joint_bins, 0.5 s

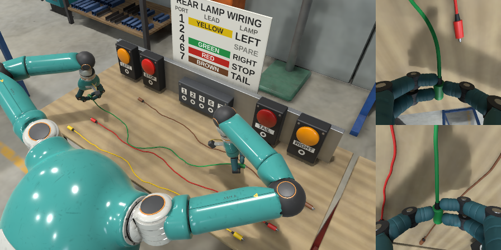R joints 113 81 -69 121 91 -102 40, 470 -278 78, 14 -25 -96, 91 42 1, 7, tips 0 -14 129, 12 10 130, -12 12 131. L joints 126 110 -91 123 91 -93 21, 419 437 78, 8 27 -96, -95 30 0, 7, tips 0 14 130, 12 -9 130, -12 -12 131. Torso joints 369. Base. Camera -180 -530 930, 58 42 -69, 59 -81 0

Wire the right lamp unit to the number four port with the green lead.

115 155 133 117 114 155 23 0 128 128 128 128 128 128 128 128 128 136 72 132 131 132 141 119 0 128 128 128 128 128 128 128 128 128 128 128 128 128
